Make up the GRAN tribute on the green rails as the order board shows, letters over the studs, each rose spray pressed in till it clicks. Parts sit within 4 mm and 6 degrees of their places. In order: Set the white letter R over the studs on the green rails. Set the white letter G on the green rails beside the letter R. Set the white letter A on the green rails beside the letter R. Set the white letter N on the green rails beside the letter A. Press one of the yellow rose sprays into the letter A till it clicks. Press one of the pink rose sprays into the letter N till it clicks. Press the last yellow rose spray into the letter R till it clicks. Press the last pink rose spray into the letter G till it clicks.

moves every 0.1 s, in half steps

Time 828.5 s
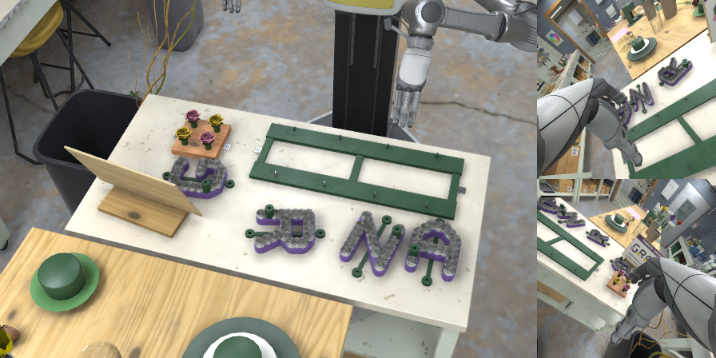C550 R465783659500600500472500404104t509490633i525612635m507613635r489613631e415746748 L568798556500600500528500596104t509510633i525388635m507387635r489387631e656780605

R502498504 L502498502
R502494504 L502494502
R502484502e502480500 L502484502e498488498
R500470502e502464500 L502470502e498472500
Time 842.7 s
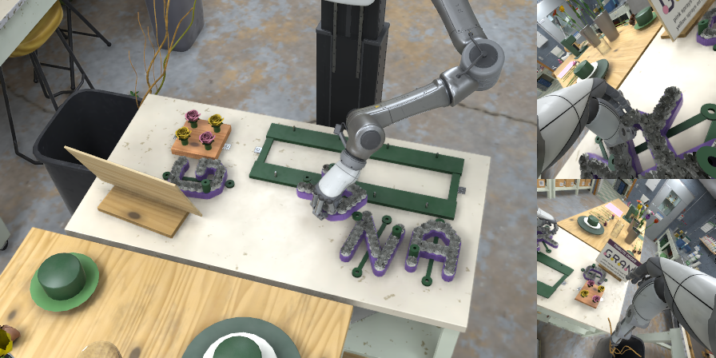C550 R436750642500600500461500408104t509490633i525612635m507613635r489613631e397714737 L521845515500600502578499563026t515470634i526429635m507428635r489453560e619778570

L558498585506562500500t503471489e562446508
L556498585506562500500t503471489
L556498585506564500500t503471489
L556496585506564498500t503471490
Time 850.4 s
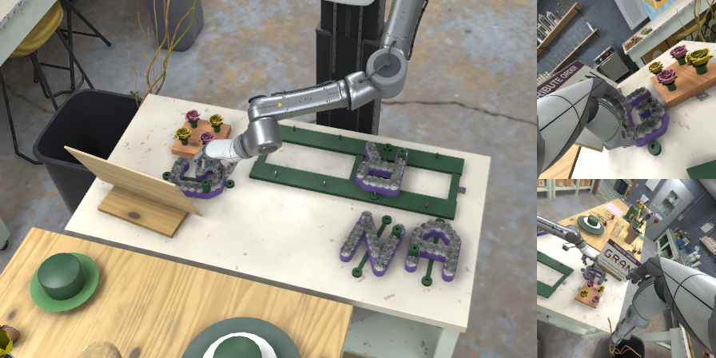C550 R436750642500600500461500408104t509490633i525612635m507613635r489613631e398714737 L445849552477597505595524480044t514479634i526419635m507419635r489456571e560786572

L504526504
L504538504
L504542504
L504538502
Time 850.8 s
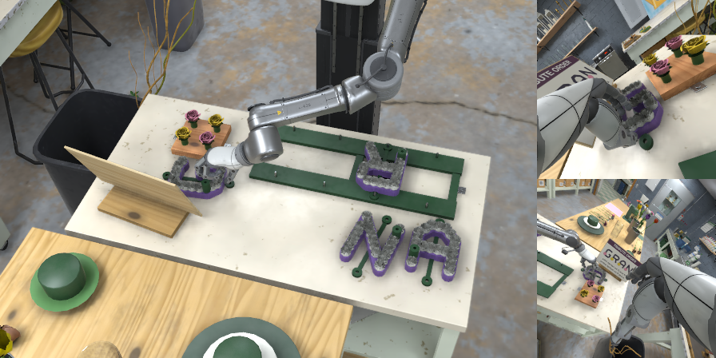C550 R436750642500600500461500408104t509490633i525612635m507613635r489613631e398714737 L445858552477597505595524480044t514479634i526419635m507419635r489456571e558790575

L504526502
L502512502
hold
L504504502
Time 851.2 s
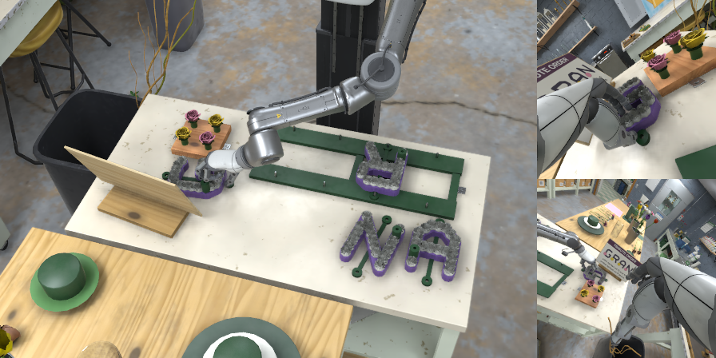C550 R436750642500600500461500408104t509490633i525612635m507613635r489613631e398713737 L445860552477597505595524480042t514477634i526419635m507419635r489456571e556792576

Lt499503501
L504504502500500502500t500501501i500502500m500502500
Lt500498501i500505500m500505500
Lt501494500i500508500m500508500
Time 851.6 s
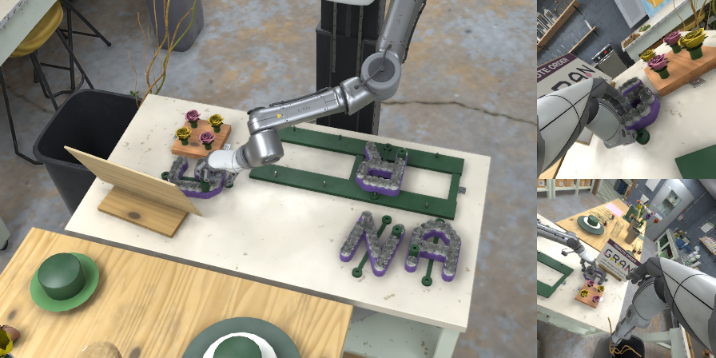C550 R436750642500600500461500408104t509490633i525612635m507613635r489613631e398713737 L445860552477597505595524480037t514475634i526423635m507421635r489456571e557792576

Lt501492500i500510500m500503500
Lt500496499i499502499m499503499
Lt501487496i498506498m499507497r500500497
L504502502t502476492i498511496m499512495
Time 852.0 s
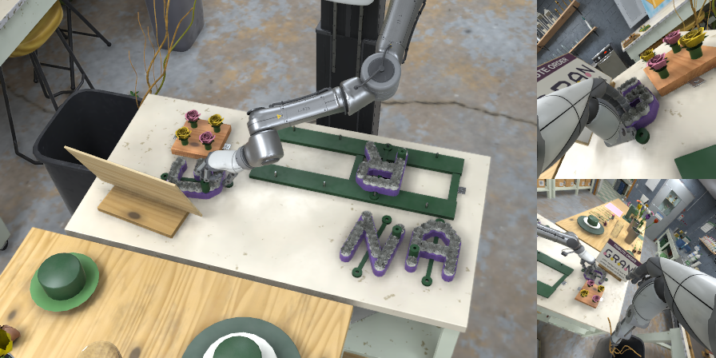C550 R436750642500600500461500408104t509490633i525612635m507613635r489613631e398713737 L445860552477597505595524480029t515470633i525425635m507424635r489456570e557792577

Lt502474491i498514496m499513495r500500497
L502496502t502474491i499516496m499514496r500500497
L502484502t502475491r500500497
L504464500t502474491r500500497e506478486
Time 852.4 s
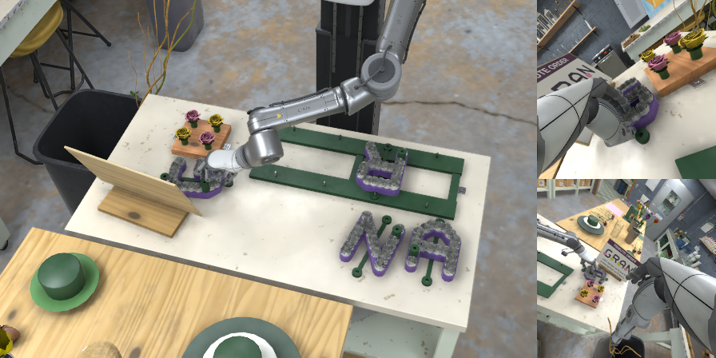C550 R436750642500600500461500408104t509490633i525612635m507613635r489613631e398714737 L445859552477597505595524480027t515470633i526426635m506426635r489456566e557792576

L506438500t502473491r500499497
L512418502500498500500t502473491r500499497
L540408501500490500500t501473490i498514496r500499497
L574414502500480502500t501473490r500499497
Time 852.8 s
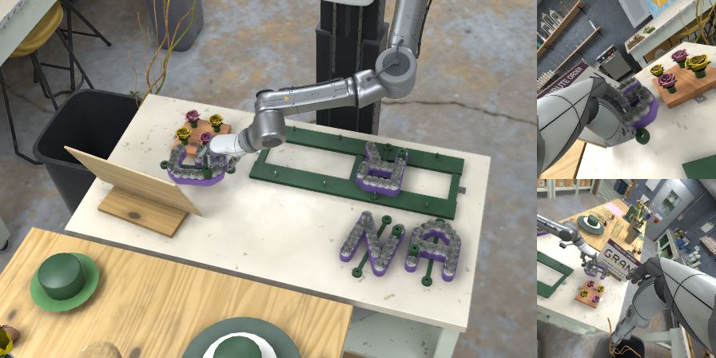C550 R435750642500600500461500408104t509490633i525612635m507613635r489613631e398714737 L450843552477597503596523484027t515470633i525427635m506426635r489455562e565783570

L608442503500472502500t501473490
L628474507502468502500t501473491m500512496r500499499
L636494509502466502500t501473491
L636500507502464502500t501473491
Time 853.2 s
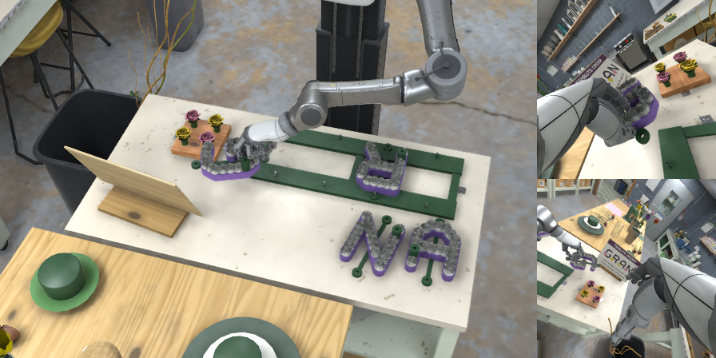C550 R436750642500600500461500408104t509490633i525612635m507613635r489613631e398714737 L476837552475597498597525507027t515470633i525426635m507426635r489454560e595784567

L634502507502464500500t501473491
L634502507502464500500t501473490
L636502507500464500500t500473490
L636504507500464500500t500473490
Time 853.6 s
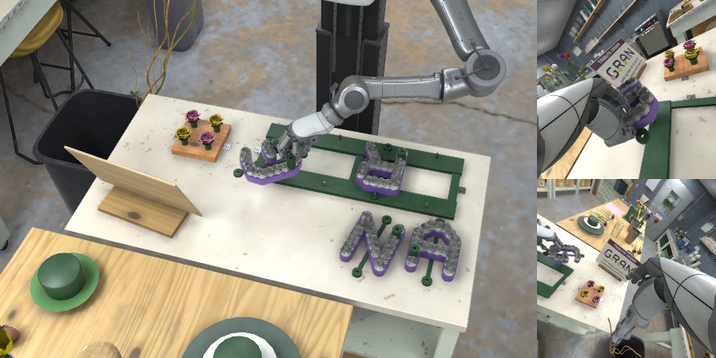C550 R436750642500600500461500408104t509490633i525612635m507613635r489613631e397714737 L503837553476597492591525532027t515470633i525426635m507426635r489454560e622794578

L636504507502464500500t500473490
L636502509502464500500t500473491
L636502509500464500500t500473491
L636502511500464498500t500473490
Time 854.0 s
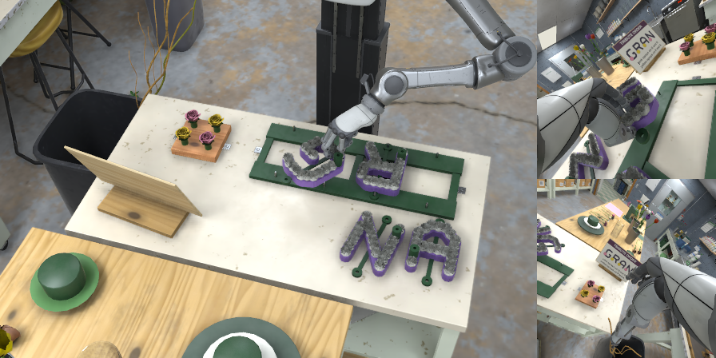C550 R436750642500600500461500408104t509490633i525612635m507613635r489613631e397714737 L531837555478597486580526555027t515470633i525426635m507426635r489454560e645797594

L636504511500462498500t500473490
L634504511500462500500t500473490
L634504513500464498500t500473490
L636502513500464498500t500473490
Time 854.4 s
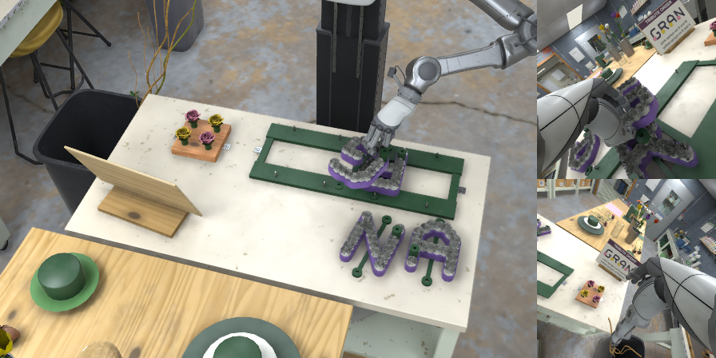C550 R436750642500600500461500408104t509490633i525612635m507613635r489613631e398714737 L558837557482597482563525573027t515470633i525426635m507426635r489454560e664792614

L636502513500462498500t499473490
L636504515498462498500t499473490e560458599
L634508515498462498500t499473490
L628514515500464498500t499473490
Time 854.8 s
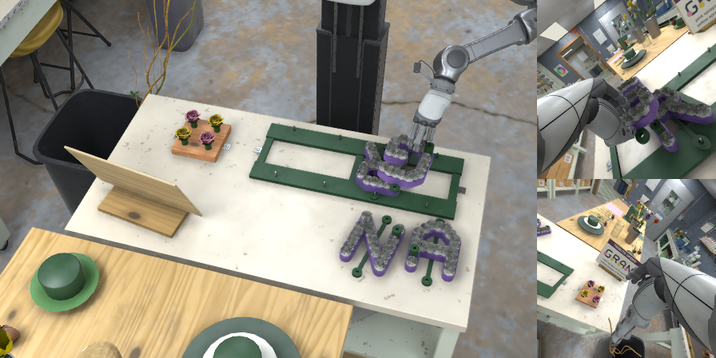C550 R436750642500600500461500408104t509490633i525612635m507613635r489613631e398714737 L586837560487597478542526587027t515469633i525426635m507426635r489454560e678783634

L608530513500470498500t499473490
L582548510500478498500t499473490
L550554507500486498500t499473490
L524546503t499473490
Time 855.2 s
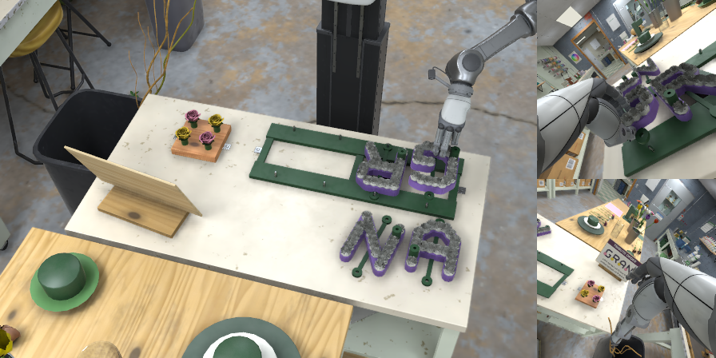C550 R436750642500600500461500408104t509490633i525612635m507613635r489613631e398713737 L600846561490597477530525592027t515469633i525426635m507426635r489454560e680785649

L508526502t499473490i499514496
L502508502498498498500t498473490
Lt498473490
Lt498473490
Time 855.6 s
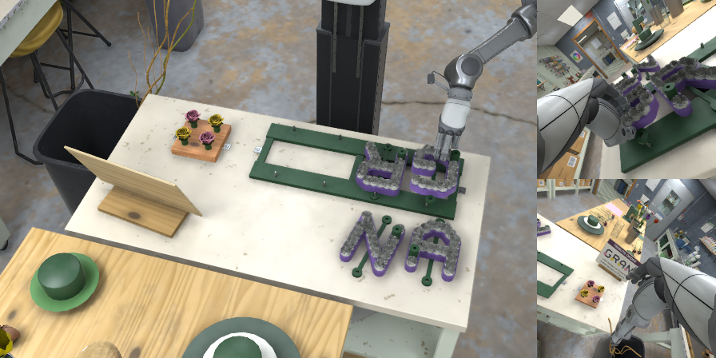C550 R436750642500600500461500408104t509490633i525612635m507613635r489613631e398713737 L600849561491597476529525592027t515470633i526426635m507426635r489454560e679789651

Lt498473490
L502500502500502498500t498473490
L502504504500506498500t498473490
L502506504498506498500t498473490
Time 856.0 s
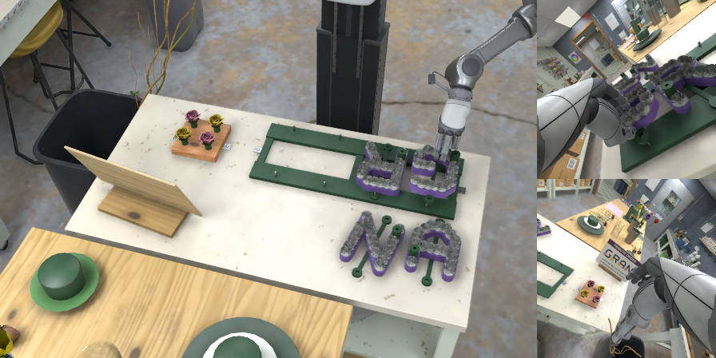C550 R436750642500600500461500408104t509490633i525612635m507613635r489613631e398713737 L601850562492597476532525592027t515470633i526426635m507426635r489454560e680788651

L502508504t498473490
L500508504t498473490
L500508502t498473490
L500510502t498473490e498502496
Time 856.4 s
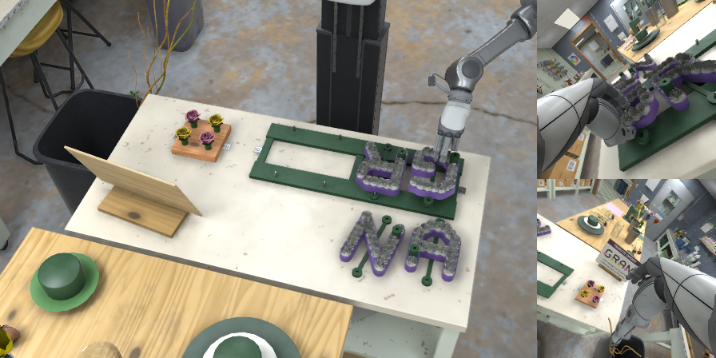C550 R436750642500600500461500408104t509490633i525612635m507613635r489613631e398713737 L601852562492597476532525591027t515470633i526426635m507426635r489454560e679790652

L500514502t498473490e498506498
L500518502t498473490e494512502
L500518502t497473490e492518506
L500516502t497473490e492516506
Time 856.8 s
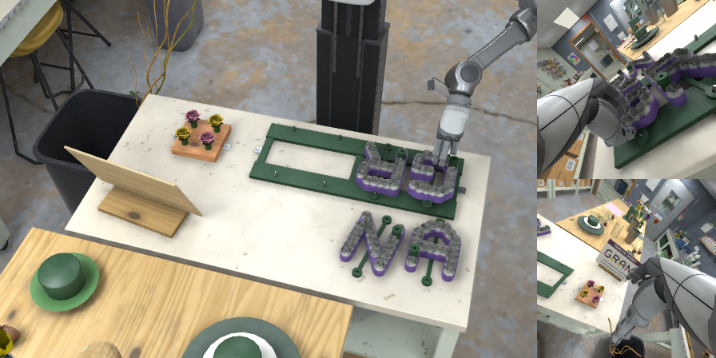C550 R436750642500600500461500408104t509490633i525612635m507613635r489613631e398713737 L601856562492597476532525591027t515470633i526427635m507426635r489454560e678792652

L500514502t497473490e494514504
Lt497473490e496508502
Lt497473490
Lt497474490
Lt497474490
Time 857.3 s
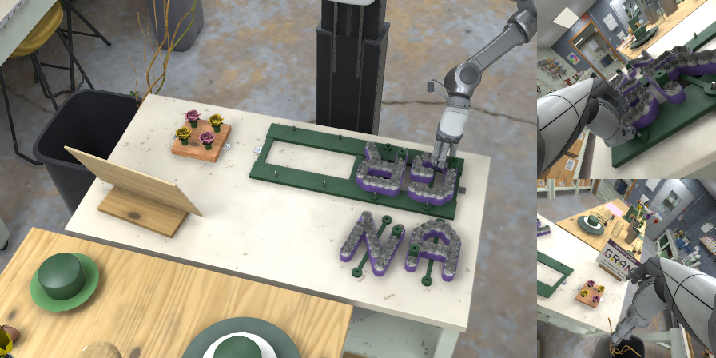C550 R436750642500600500461500408104t509490633i525612635m507613635r489613631e398713737 L601857562492597476532525591027t515469633i526426635m507426635r489454560e678793653

L502502500500500500500t497480493i499511497m499509497
L502500502t499493498i500504499m500503499
L502498502t500500501i500499500m500499500
Lt500501500
L500498502i500499500m500499500
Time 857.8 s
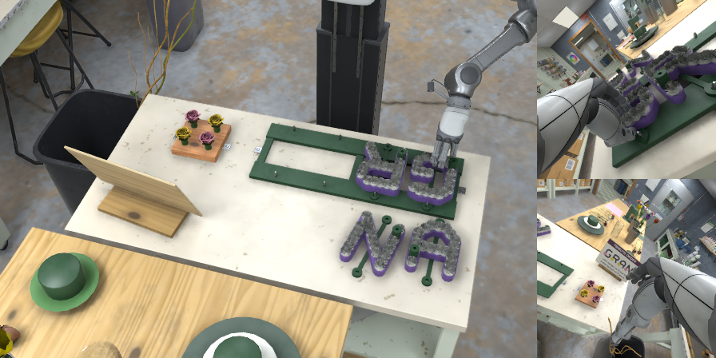C550 R436750642500600500461500408104t509490633i525612635m507613635r489613631e398713737 L601857562492597476532525591031t515471633i526425635m508424635r489454560e678793652

L500496502t500501500i500499500
L500492502t500503500i500497500m500497500
L500482502t499508500i500494500m500493500r500501503
L500468498m499494500r500501506
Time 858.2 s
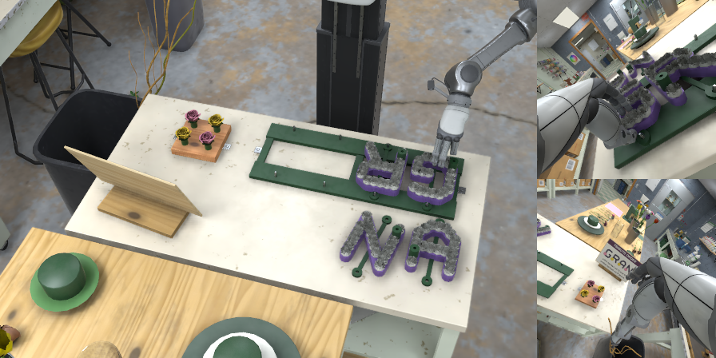C550 R436750642500600500461500408104t509490633i525612635m507613635r489613631e398713737 L601854562492597476532525591041t514477633i526420635m508419635r489455562e678792652

L498454482t499505501i500498500m499498500r500501506
L491446460504500498500r500501506
L484456422508500498500r500501505
L477472389510500496500
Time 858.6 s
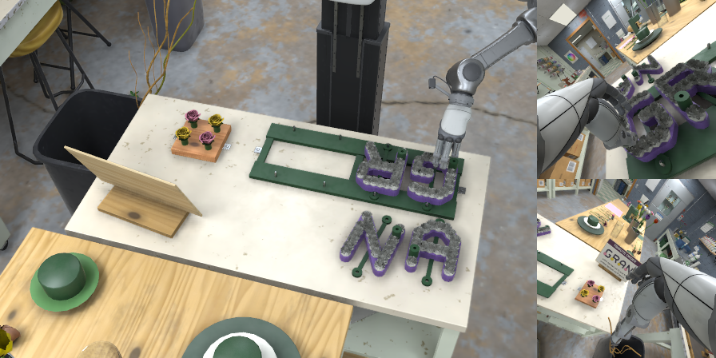C550 R436750642500600500461500408104t509490633i525612635m507613635r489613631e398713737 L598846550493598480533521592045t514480634i526419635m507419635r489456570e679784640

L475486371512500496500
L475492365512500496500
L475494367512498496500
L473494369512498496500
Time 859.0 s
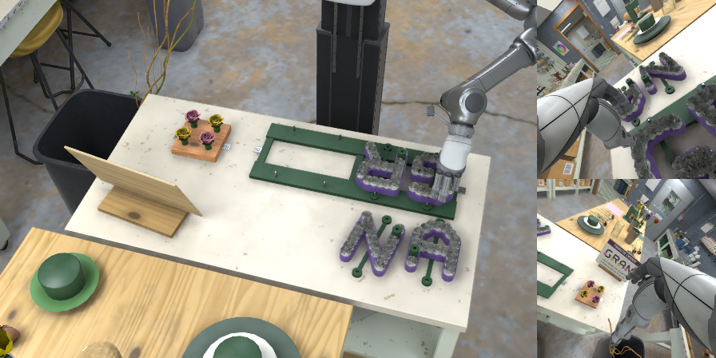C550 R436750641500600500461500408104t509490633i525612635m507613635r489613631e398713737 L593845522497599489532511594045t514480634i526419635m507419635r489456571e669781614

L473496369512500496500
L473498371510500498500
L475502383508500498500
L478508403508498496500
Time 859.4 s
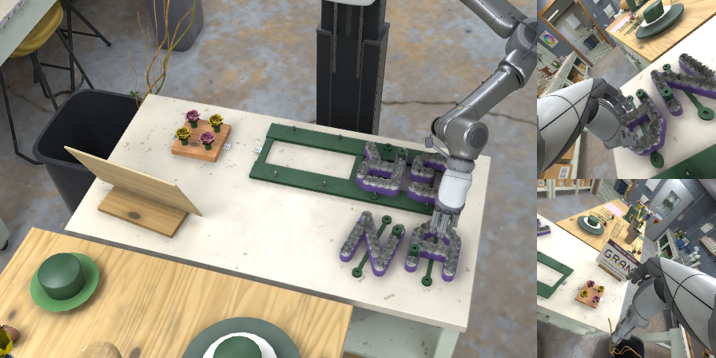C550 R436750641500600500461500408104t509490633i525612635m507613635r489613631e398714737 L588845496499600498533502595045t514480634i526419635m507419635r489456571e653783593

L484514432
L491518460502500498500e455508467
L496514484
hold
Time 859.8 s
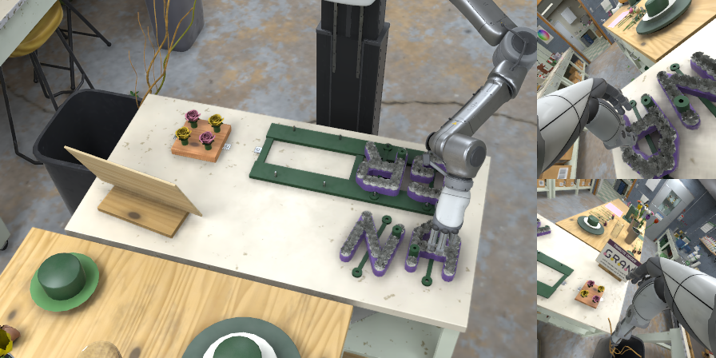C550 R436750641500600500461500408104t509490633i525612635m507613635r489613631e397714737 L586848488500600500532500595045t514480634i526419635m507419635r489456571e643783585

hold
hold
L500500502
hold
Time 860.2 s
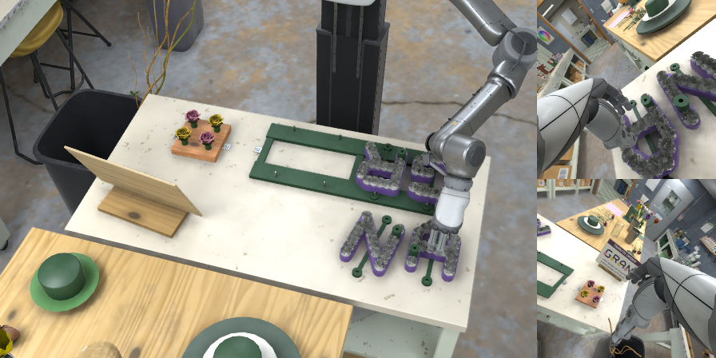C550 R436750642500600500461500408104t509490633i525612635m507613635r489613631e398714737 L586848488500600500532500595045t514480634i526419635m507419635r489456571e643784586

L500500502
L498500502
hold
hold
hold
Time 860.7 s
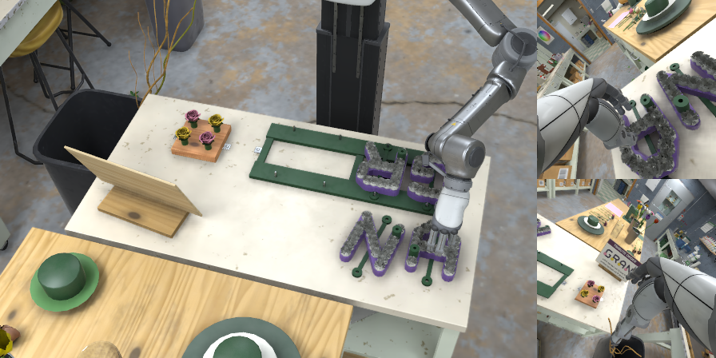C550 R436750642500600500461500408104t509490633i525612635m507613635r489613631e398714737 L586849488500600500532500595045t514480634i526419635m507419635r489456571e643784585

L500512504
L500528504
L502540504
L502542502
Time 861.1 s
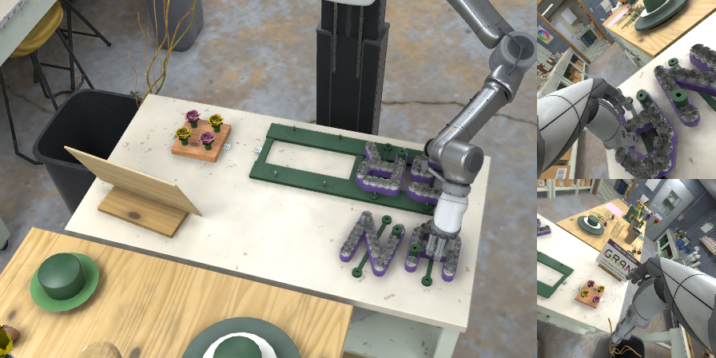C550 R436750642500600500461500408104t509490633i525612635m507613635r489613631e398714737 L586855488500600500532500595045t514480634i526419635m507419635r489456571e642787586

L500536502
L500528502
hold
L500502504
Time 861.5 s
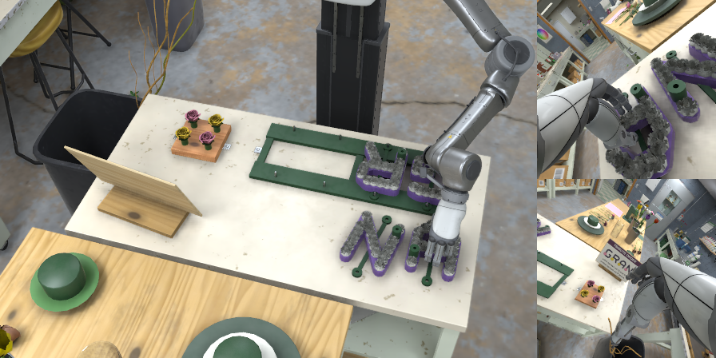C550 R436750641500600500461500408104t509490633i525612635m507613635r489613631e398714737 L586860488500600500532500595045t514480634i526419635m507419635r489456571e640790586

hold
L500498502
Lt500498500i499502500m500502500
Lt501494500i499505500m500505500
Lt501491500i500508500m500508500
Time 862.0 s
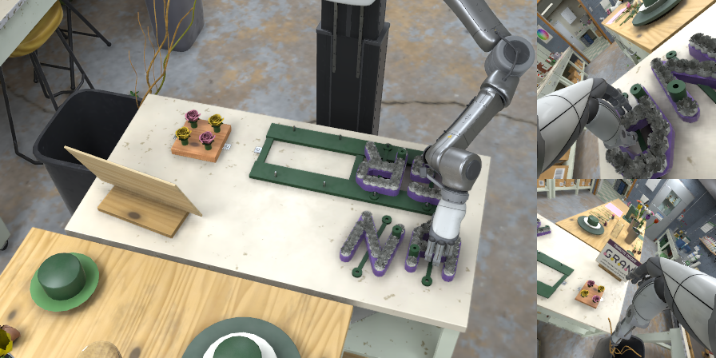C550 R436750642500600500461500408104t509490633i525612635m507613635r489613631e398714737 L586860488500600500532500595041t514478634i525421635m507421635r489456571e640791586

Lt502489500i500510500m500510500
Lt500497500i500501500m500501500
Lt501489497i499504499m500504498r500500499
Lt502477493i499510497m500509496r500500497
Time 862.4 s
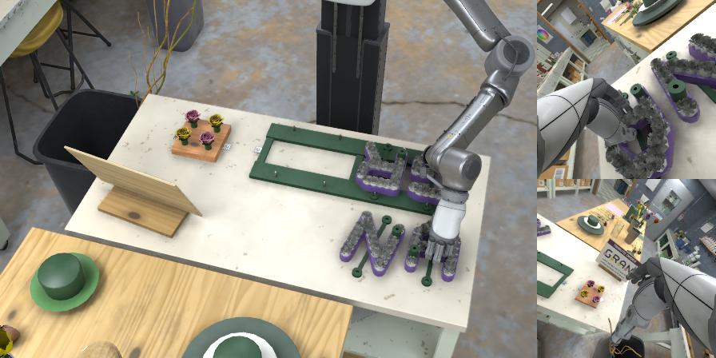C550 R436750642500600500461500408104t509490633i525612635m507613635r489613631e398714737 L586860488500600500532500595029t515471634i525426635m507426635r489456571e640791586

Lt503471489i498515495m499514494
L502494502t502473490r500500497
L500480502t502472489i498517495m499516494r500500497
L500462504t502472490m500515495r500500497
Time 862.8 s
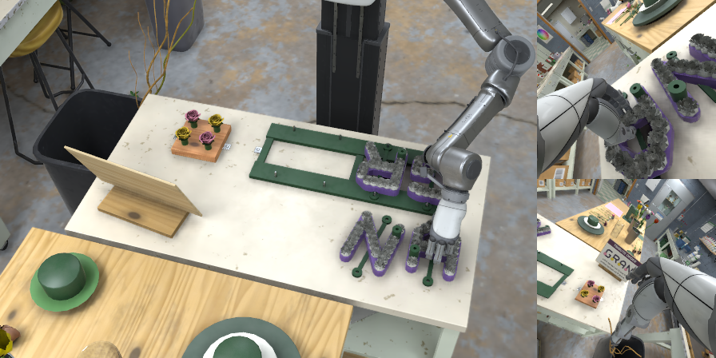C550 R436750641500600500461500408104t509490633i525612635m507613635r489613631e398714737 L586859488500600500532500595026t515469634i525427635m506427634r489456567e640790586

L494438510500508500500t502472490r500499497
L488420518500518500500t502471490r500499497
L477422535500538500500t502471489i498515496r500499497
L465438553502554500500t502471489r500499497
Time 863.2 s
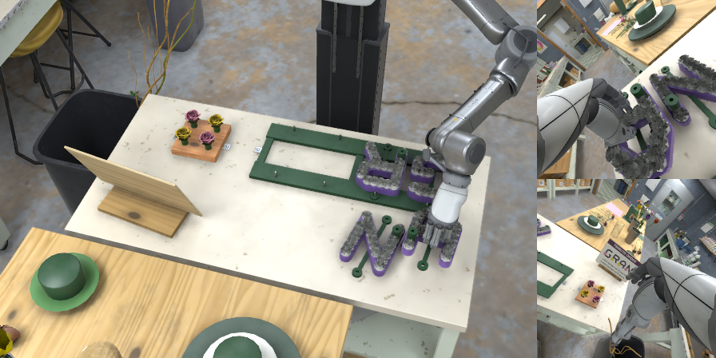C550 R436750641500600500461500408104t509490633i525612635m507613635r489613631e398714737 L583845492500600499545500589026t515470634i526428635m507428635r489455563e646781586

L458462561502564500500t502471489
L456482561502566502500t502471489r500499498
L458494561502566502500t502471489r500499499
L456494561502566502500t502471489
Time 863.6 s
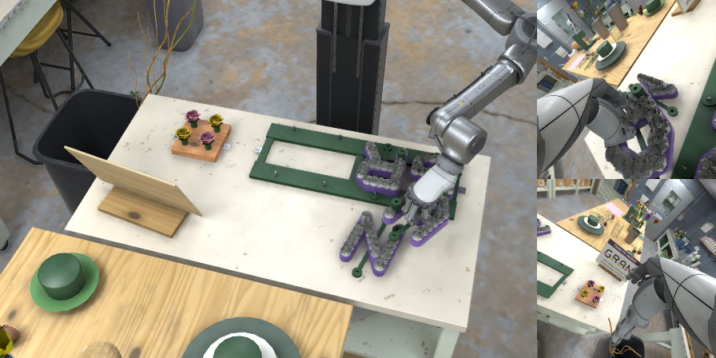C550 R436750642500600500461500408104t509490633i525612635m507613635r489613631e398714737 L575841504500600499580500560026t515469634i526428635m507427635r489454560e649773586

L456496563502566500500t502471489i498516495
L456498563502566500500t502471489
L456498563502566500500t502471489
L456498563502566500500t502471489
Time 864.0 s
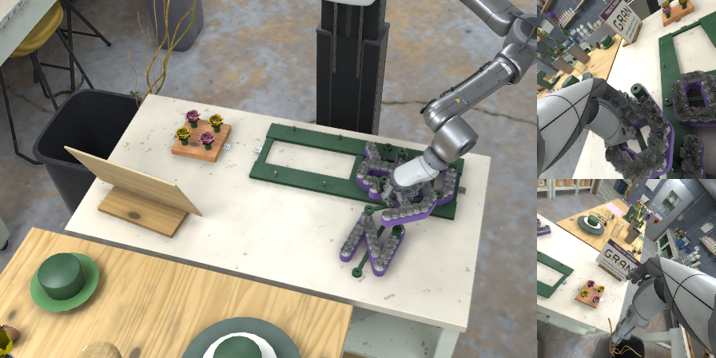C550 R436750642500600500461500408104t509490633i525612635m507613635r489613631e398714737 L566841516501600500598499517026t515469634i526428635m507427635r489453560e646773584

L456498563502568500500t502471489e463506475
L454496563502568502500t502471489
L456496563502566500500t502471489
L456498563502566500500t502471489
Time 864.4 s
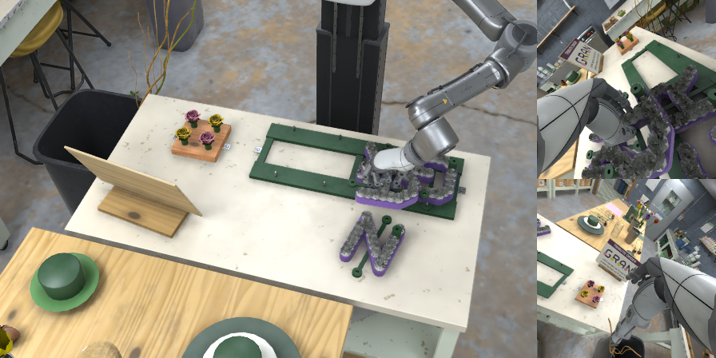C550 R436750641500600500461500408104t509490633i525612635m507613635r489613631e398714737 L556840529500600499595499470026t515469634i526428635m507427635r489453560e640775580

L456498563502566500500t502471489
L456498561502566500500t502471489
L456498561502566498500t502471489
L456498563502566498500t502471489
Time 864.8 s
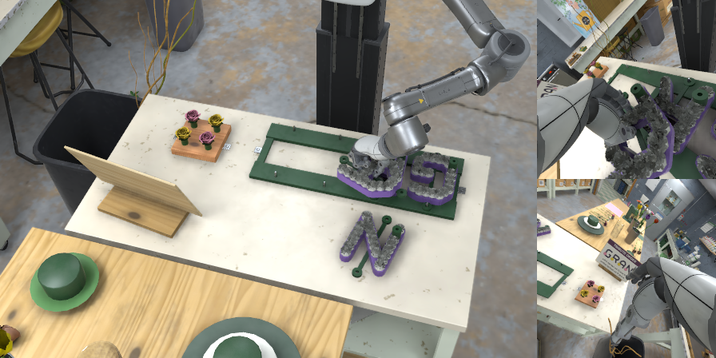C550 R436750642500600500461500408104t509490633i525612635m507613635r489613631e398714737 L547840541500600500571499430026t515469634i526428635m507427635r489453560e630778575

L456498565502566500500t502471489
L456498563502566500500t502471489e433506476
L456498563500566498500t502471489e429504476
L456500563500566498500t502471489e427508480
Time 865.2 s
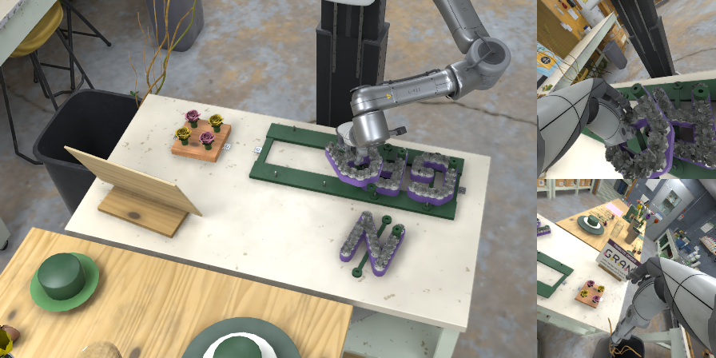C550 R436750642500600500461500408104t509490633i525612635m507613635r489613631e398714737 L538840554501600499531499405026t515469634i526428635m507427635r489453560e617779570

L458502563500566500500t502471489e426508482
L459506559500564500500t502471489
L463516553500556500500t502471489
L469526547502546498500t502471489e436510494
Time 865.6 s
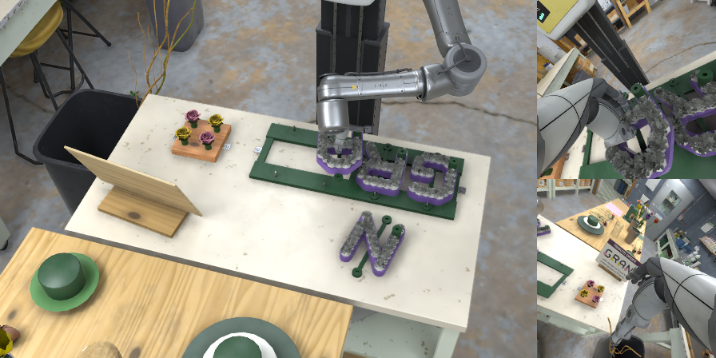C550 R436750642500600500461500408104t509490633i525612635m507613635r489613631e398714737 L529842566500600499486499401026t515469634i526428635m507427635r489453560e603782567

L481532532500532500500t502471489e450496491
L490534518500518500500t502471490e470500497
L498522508500508500500t502471490e484506500
L502508502t502471489e492502500
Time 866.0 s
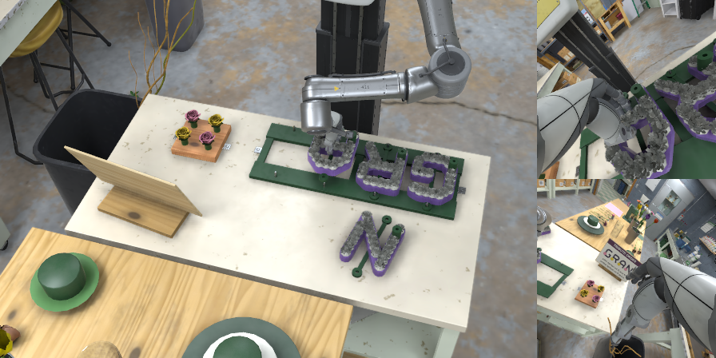C550 R436750642500600500461500408104t509490633i525612635m507613635r489613631e398714737 L526849571501600499470500405026t515470634i526428635m507428635r489453560e596782567

Lt502471489e498500500
Lt502471489
Lt502471489
L504500502t502471489
